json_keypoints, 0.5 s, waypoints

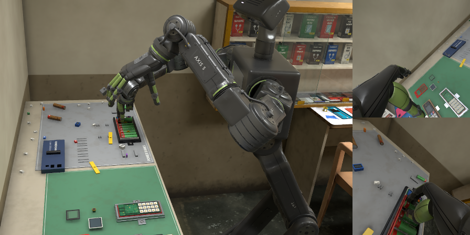R 506 -346 38, 0 0 -100, 17 -99 0, 13, tips 15 33 124, 24 60 125, 6 61 125, -10 43 56, -22 42 51. L 447 311 411, 0 0 -100, -100 0 0, 96, tips 15 12 123, 21 -106 124, 4 -106 125, -13 -107 122, -28 -104 102. Base. Camera 439 1316 840, -10 -90 -43, -99 7 7
{"right": {"points": [506.7, -346.2, 158.4, 503.5, -330.4, 38.4, 509.0, -362.4, 38.4], "thumb": [14.6, 33.0, 124.1], "index": [23.7, 60.3, 125.4], "middle": [6.4, 60.7, 125.5], "ring": [-10.0, 43.3, 55.6], "little": [-21.9, 41.7, 51.1]}, "left": {"points": [446.8, 311.2, 531.4, 388.6, 310.9, 411.5, 504.6, 310.9, 411.2], "thumb": [15.1, 12.0, 123.1], "index": [21.1, -105.7, 124.2], "middle": [4.0, -106.2, 125.3], "ring": [-12.5, -106.9, 121.5], "little": [-28.1, -104.4, 102.2]}, "base": [0.0, 0.0, 0.000]}

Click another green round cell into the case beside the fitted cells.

{"right": {"points": [506.1, -347.0, 152.2, 503.8, -336.8, 32.2, 507.2, -356.5, 32.1], "thumb": [14.9, 37.2, 123.0], "index": [23.7, 57.5, 124.5], "middle": [6.5, 57.9, 124.6], "ring": [-10.2, 43.6, 55.4], "little": [-21.2, 40.8, 51.8]}, "left": {"points": [446.4, 310.9, 531.7, 388.1, 310.7, 411.8, 504.1, 310.7, 411.6]}, "base": [-0.1, 0.1, 0.000]}
